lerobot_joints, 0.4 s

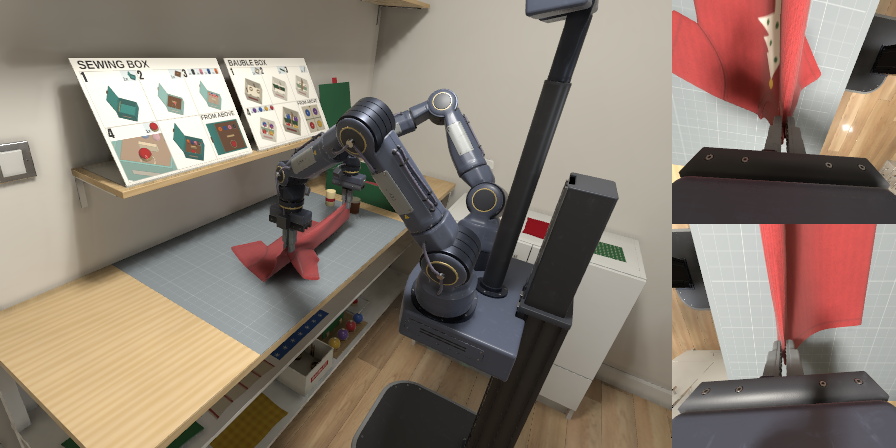R joints 5 42 17 87 -36 62 -65, 526 -173 121, -1 0 -100, 100 7 -1, 6. L joints 2 36 7 94 -30 56 -64, 499 205 122, 0 0 -100, -100 -7 0, 6. Torso joints 555. Base. Camera -66 980 684, 43 -79 -45, -85 -52 9
{"right_j1.pos": 4.8, "right_j2.pos": 42.0, "right_j3.pos": 17.3, "right_j4.pos": 86.8, "right_j5.pos": -36.2, "right_j6.pos": 61.6, "right_j7.pos": -65.2, "right_grip.pos": 5, "left_j1.pos": 1.7, "left_j2.pos": 35.6, "left_j3.pos": 7.0, "left_j4.pos": 94.1, "left_j5.pos": -29.7, "left_j6.pos": 55.5, "left_j7.pos": -63.8, "left_grip.pos": 6, "t1.pos": 555.1, "forward.pos": 0.0, "left.pos": 0.0, "turn_left.pos": 0.0}

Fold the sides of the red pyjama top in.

{"right_j1.pos": 3.7, "right_j2.pos": 41.8, "right_j3.pos": 17.8, "right_j4.pos": 81.6, "right_j5.pos": -34.6, "right_j6.pos": 66.6, "right_j7.pos": -65.6, "right_grip.pos": 7, "left_j1.pos": 1.6, "left_j2.pos": 36.7, "left_j3.pos": 8.2, "left_j4.pos": 86.5, "left_j5.pos": -28.4, "left_j6.pos": 62.0, "left_j7.pos": -67.7, "left_grip.pos": 7, "t1.pos": 555.1, "forward.pos": 0.0, "left.pos": 0.0, "turn_left.pos": 0.0}
